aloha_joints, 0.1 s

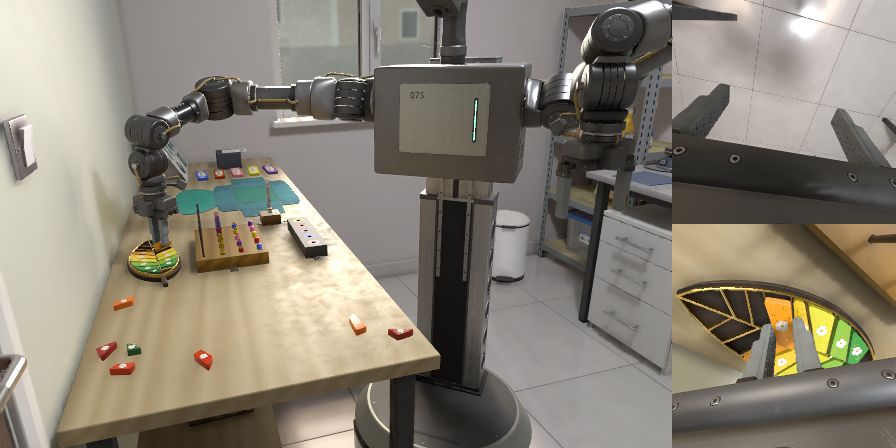R joints 103 75 -121 74 -73 9 90, 416 -674 53, 0 1 -100, 1 100 1, 20. L joints 140 49 -129 135 -69 23 -149, 383 329 238, 0 0 -100, -66 75 0, 110. Torso joints 701. Base. Camera 1340 286 515, -85 -41 -33, -42 91 -3
[2.450, 0.850, -2.248, 2.364, -1.205, 0.403, -2.598, 1.00, 1.803, 1.307, -2.116, 1.286, -1.277, 0.151, 1.568, 0.18, 0.701, 0.000, 0.000, 0.000]

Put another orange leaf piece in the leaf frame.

[2.451, 0.850, -2.247, 2.367, -1.205, 0.403, -2.596, 1.00, 1.796, 1.309, -2.117, 1.288, -1.270, 0.143, 1.577, 0.00, 0.701, 0.000, 0.000, 0.000]
